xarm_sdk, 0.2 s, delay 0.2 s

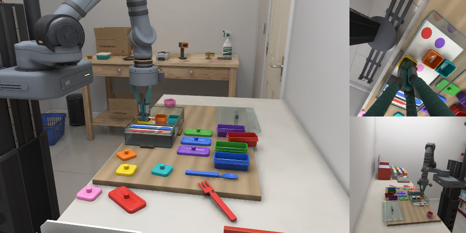R 357 129 50, 0 0 -100, 25 97 0, 2. Base. Camera 644 -830 409, -17 93 -33, 98 18 0
arm.set_servo_cartesian([356.9, 128.6, 50.1, -179.8, 0.0, 165.5])
arm.set_gripper_position(13)
base.move(0.0, 0.0, 0.0)

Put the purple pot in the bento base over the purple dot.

arm.set_servo_cartesian([372.5, 128.3, 96.8, -179.9, 0.0, 166.5])
arm.set_gripper_position(0)
base.move(0.0, 0.2, 0.0)
